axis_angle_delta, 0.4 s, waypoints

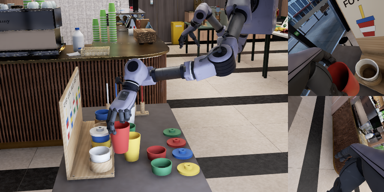R 420 -299 335, -12 -29 -95, 99 -8 -10, 96, tips 15 -12 123, 26 105 124, 5 106 125, -16 106 122, -40 102 103. L 375 716 189, 0 0 -100, -12 -99 0, 71, tips 15 -5 124, 24 -91 126, 5 -91 125, -12 -41 58, -27 -39 53. Base. Camera -201 1726 670, 40 -86 -30, -91 -42 -2

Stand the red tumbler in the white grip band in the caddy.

right position: 0.0 0.0 0.0
left position: 5.8 1.2 0.8; rotation: 0.00 -0.03 -1.00 16.8; gripper: 5.6; thumb: 0.1 -1.0 0.0; index: 0.0 0.5 0.0; middle: 0.0 0.7 0.0; ring: 0.0 -0.1 -0.2; little: 0.0 -0.1 -0.2
base: 0.0 0.0 0.0
